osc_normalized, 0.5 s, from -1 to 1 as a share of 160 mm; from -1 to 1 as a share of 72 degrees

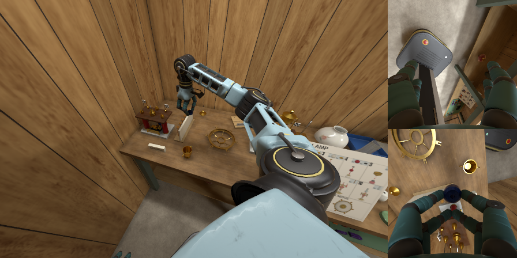R 538 -390 1050, 0 0 -100, -26 97 0, 23, tips 19 -20 130, 19 20 131, -19 6 126, -19 -7 127. L 239 171 787, 11 -37 -92, 67 -65 35, 112, tips 19 66 131, 19 -66 131, -19 -66 131, -19 66 131. Base. Head -42 45. Camera 113 -55 1453, 53 -47 -71, -67 -74 0

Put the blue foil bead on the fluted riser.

[-0.008, -0.001, 0.005, -0.001, -0.002, 0.000, 0.85, 0.000, 0.000, 0.000, 0.000, 0.000, 0.000, 0.000, 0.000, 0.000, 0.000, 0.000, 0.000, -0.006, 0.002, 0.001, -0.001, -0.002, 0.000, -1.00, 0.000, 0.000, 0.000, 0.000, 0.000, 0.000, 0.000, 0.000, 0.000, 0.000, 0.000, 0.000, 0.404, -0.123, 0.066, 0.000, 0.000]
